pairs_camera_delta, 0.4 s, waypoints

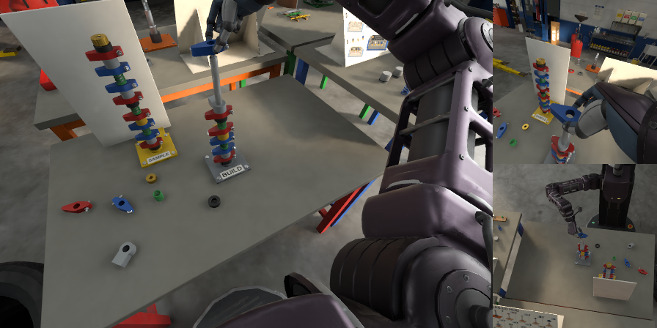R -62 -230 397, -44 72 54, -47 -70 54, 12, tips 14 23 104, 14 58 105, 5 38 52, -9 36 47, -19 35 42. Base. Head -28 52. Camera 1265, 0 -61 -79

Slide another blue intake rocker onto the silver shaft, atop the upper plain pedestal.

position x=+0 y=+35 z=+45 rotation rx=+0.0 ry=+0.3 rz=+0.4 grip=-12 thumb thumb_x=+2 thumb_y=+19 thumb_z=-6 index index_x=+1 index_y=-19 index_z=-6 middle middle_x=+0 middle_y=+0 middle_z=+0 ring ring_x=+0 ring_y=-1 ring_z=+0 little little_x=+0 little_y=+0 little_z=+0 | base forward=+0 left=+0 turn_left=+0.0 | head pan=+0.1 tilt=+0.0
